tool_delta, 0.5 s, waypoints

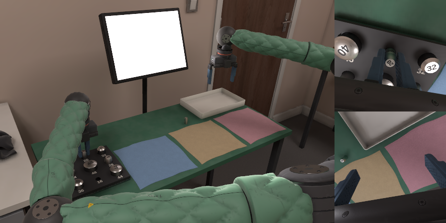R 275 525 1293, 0 100 0, 95 0 31, 110. L -295 684 904, 0 100 0, 83 0 55, 19. Base. Camera 727, 2 48 88, 100 -4 0

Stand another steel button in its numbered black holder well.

L500499509500500500483 B500500500
